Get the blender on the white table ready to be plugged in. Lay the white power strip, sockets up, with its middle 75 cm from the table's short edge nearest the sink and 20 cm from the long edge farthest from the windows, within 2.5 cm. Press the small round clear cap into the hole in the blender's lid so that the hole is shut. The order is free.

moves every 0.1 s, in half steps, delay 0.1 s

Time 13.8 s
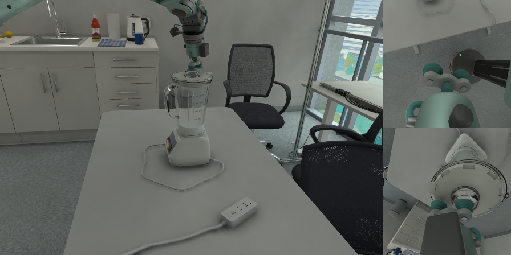C525 R506554481511597519453523415000e447478418 L362510465539591486467499405040e270451446

R504498499
R502494499505500497500
hold
hold
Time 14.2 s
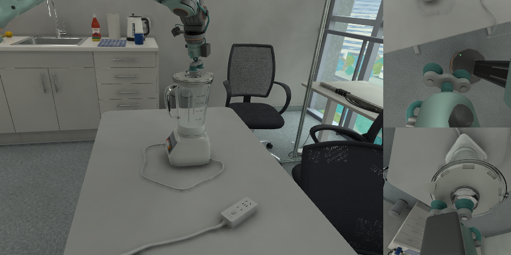C525 R507554480511598519452522415000e447477418 L363510465539591486467499405040e270451446

R501494502
R501492502
hold
R500494500
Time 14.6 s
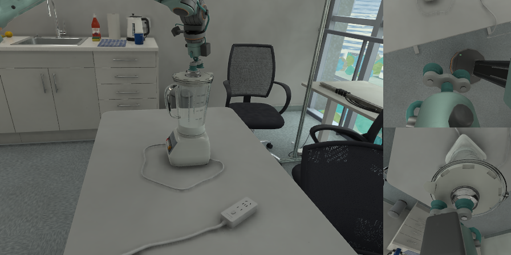C525 R507553480511598519452521415000e447477418 L363510466539591486467499405040e270451446

hold
hold
R500498500
R500502500
Re499508506
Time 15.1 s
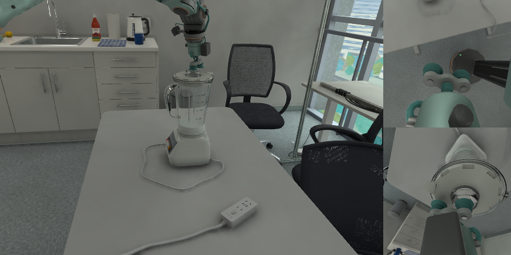C525 R507553480511598519452522415000e447477418 L363510466539591486467499405040e270451446

Re499508506
Re499508506
Re499508506
Re499508506
Re499508506
Re498506504
Re498506504
Re498506504
Re498506504
Re498506504
Re498506504
Re498506504
Re498506504
R500500500500500500530
R500502500
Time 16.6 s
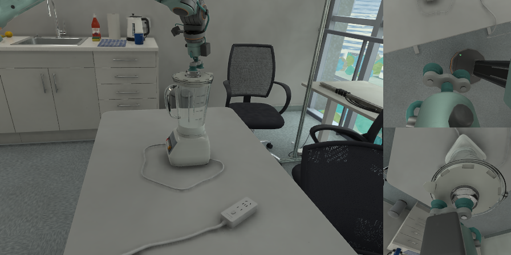C525 R507553480511598519452521415000e447477418 L363510466539591486467499405040e270451446

R501498502
R501490502
R498478501507500495500
R497462499507500495500
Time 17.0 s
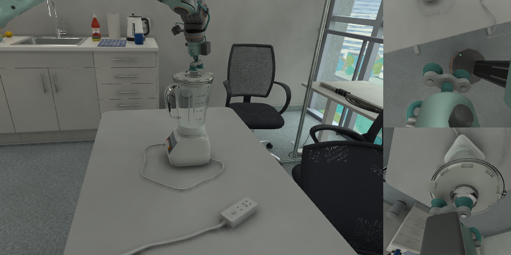C525 R507552480510598518452520415040e447477417 L363510465539591486467499405040e270451446

R496444488507500493500
R498426472511500488500
R507430447511502485500
R521458418511502485500
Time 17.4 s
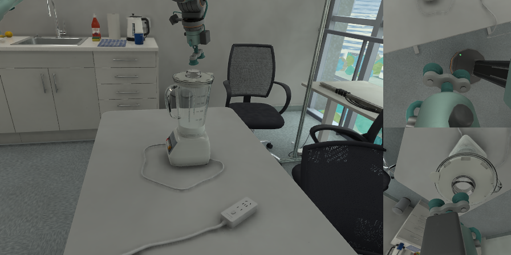C525 R507539476517595525454530416040e440463412 L363510466539591486467499405040e270451446

R531484401511502488500
R536498397509500489500e489462464
R538506396509500489500e496472466
R535512399509502489500
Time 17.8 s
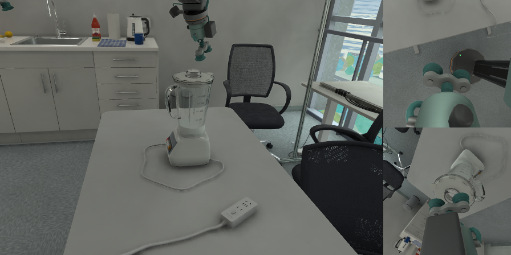C525 R512536458525592531456539419040e437455405 L363510465539591486467499405040e270451446

R531522401508504490500
R529536405505506489500
R528556413502508489500
R525572424500510490500
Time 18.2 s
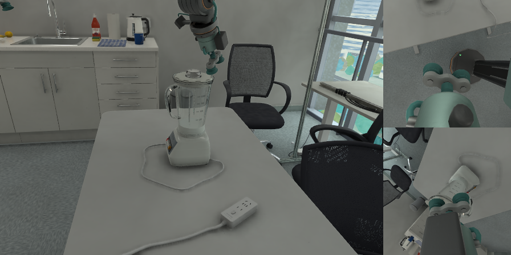C525 R519540437533587536458548423040e440452398 L363510465539591486467499405040e270451446

R521582435499512491500
R517588440499514491500
R513590445499514491500e540546519
R513592445497514492500e542552519
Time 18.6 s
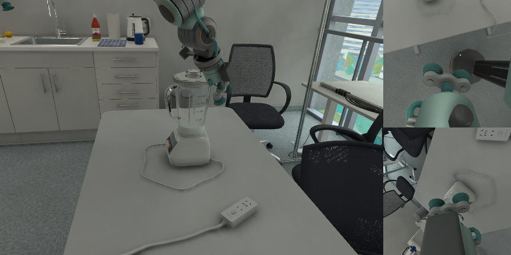C525 R524557422542585533455551427040e447457399 L363510466539591486467499405040e270451446

R513594445497514492500e546558514
R514592447499512491500e547562509
R513592445499512491500e548566506
R513592445498514494500e548570503
